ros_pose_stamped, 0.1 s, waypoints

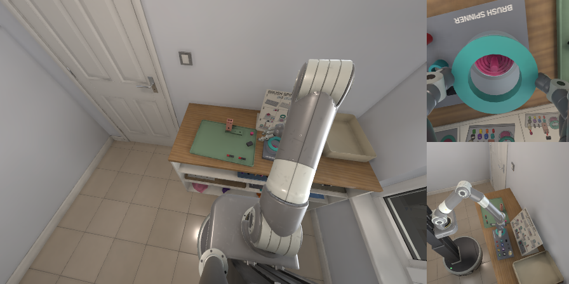R 574 -174 955, 4 2 -100, 41 91 4, 98, tips 0 -66 176, 30 102 174, 0 56 177, -30 95 176. Base. Camera 11 166 1724, 56 7 -83, 13 -99 0
pose: {position: {x: 0.5740, y: -0.1739, z: 0.9552}, orientation: {x: 0.209, y: 0.978, z: 0.015, w: 0.015}}
gripper: {position: 0.0983}
thumb: {thumb_x: 0.0000, thumb_y: -0.0657, thumb_z: 0.1757}
index: {index_x: 0.0303, index_y: 0.1018, index_z: 0.1741}
middle: {middle_x: 0.0000, middle_y: 0.0559, middle_z: 0.1775}
ring: {ring_x: -0.0303, ring_y: 0.0953, ring_z: 0.1758}
base: {forward: 0.0000, left: 0.0000, turn_left: 0.000}

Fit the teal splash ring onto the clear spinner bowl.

pose: {position: {x: 0.5740, y: -0.1740, z: 0.9622}, orientation: {x: 0.209, y: 0.978, z: 0.011, w: 0.012}}
gripper: {position: 0.0834}
thumb: {thumb_x: 0.0000, thumb_y: -0.0514, thumb_z: 0.1760}
index: {index_x: 0.0303, index_y: 0.1078, index_z: 0.1698}
middle: {middle_x: 0.0000, middle_y: 0.0355, middle_z: 0.1761}
ring: {ring_x: -0.0303, ring_y: 0.0949, ring_z: 0.1760}
base: {forward: 0.0001, left: 0.0000, turn_left: 0.000}
